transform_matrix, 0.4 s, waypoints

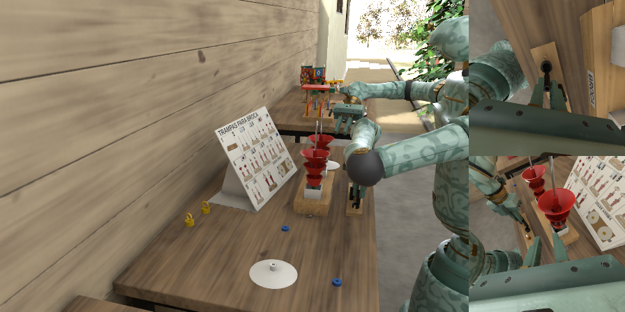R 475 -185 949, 21 78 -59, 96 -26 -1, 23. L 392 57 806, 1 0 -100, 87 -50 1, 13. Base. Camera 411 1286 1344, 30 -90 -33, -95 -31 -2
right matrix: 0.167 0.964 0.206 0.475 0.569 -0.265 0.778 -0.185 0.805 -0.012 -0.593 0.949; gripper: 0.023
left matrix: 0.496 0.868 0.008 0.392 0.868 -0.496 -0.001 0.057 0.004 0.007 -1.000 0.806; gripper: 0.013
base: 0.000 0.000 0.000

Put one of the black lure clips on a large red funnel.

right matrix: 0.167 0.964 0.206 0.475 0.570 -0.265 0.778 -0.185 0.805 -0.012 -0.593 0.949
left matrix: 0.835 0.549 -0.023 0.399 0.549 -0.836 -0.018 0.054 -0.030 0.003 -1.000 0.901; gripper: 0.010
